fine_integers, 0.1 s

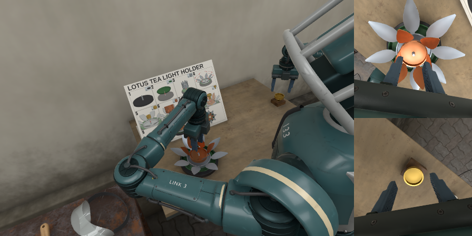R 375 -479 943, 0 1 -100, -86 -51 -1, 65. L 405 78 970, 0 2 -100, 34 -94 -2, 40. Base. Camera -4 452 1571, 62 -45 -64, -66 -75 -11
37539,-47942,94334,-27216,15513,-10,6531,40462,7822,96968,-30767,-5343,-48,3956,0,0,0

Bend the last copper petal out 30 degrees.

37546,-47943,94337,-27214,15509,-11,6530,40453,7748,96964,-30637,-6049,-48,3956,-8,-8,0
